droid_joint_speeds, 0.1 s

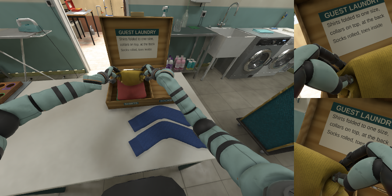R joints 55 21 -17 81 38 -48 51, 717 -71 948, 44 54 -72, 87 -4 50, 2, tips 15 35 103, 19 50 106, 8 50 106. L joints 78 47 -70 81 21 -30 111, 719 73 947, 44 -53 -72, -87 -4 -50, 2, tips 15 -36 103, 18 -51 106, 1 -49 105. Torso joints 196. Base. Head -9 37. Camera 176 -13 1314, 66 -12 -74, -15 -99 3

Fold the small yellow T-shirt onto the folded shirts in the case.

[-0.24, -0.06, -0.01, 0.42, -0.24, -0.51, 0.28, 1.00, 0.000, 0.000, 0.000, 0.000, 0.000, 0.000, 0.000, 0.000, 0.000, -0.02, 0.11, -0.12, 0.33, 0.20, -0.35, -0.04, 1.00, 0.000, 0.000, 0.000, 0.000, 0.000, 0.000, 0.000, 0.000, 0.000, 0.000, 0.000, 0.000, 0.00, 0.00, 0.00]
